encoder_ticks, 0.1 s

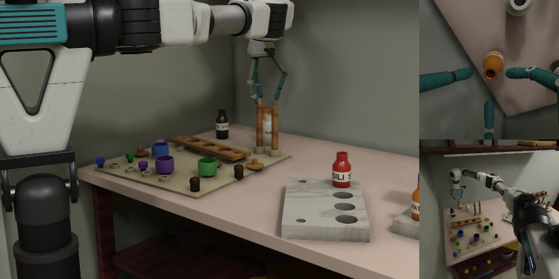R joints 86 69 -77 43 -102 82 95, 571 -731 124, 14 -15 -98, 53 85 -6, 55, tips 0 -34 199, 29 17 199, -29 17 200. Torso joints 371. Base. Camera -1045 15 467, 91 -31 -26, -33 -94 -3
3024,2835,1175,2536,892,2984,3128,55,0,-34,199,29,17,199,-29,17,200,371,0,0,2048

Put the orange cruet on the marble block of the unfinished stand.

2991,2839,1176,2540,906,2955,3131,56,0,-34,199,29,18,199,-29,17,200,370,0,0,2048
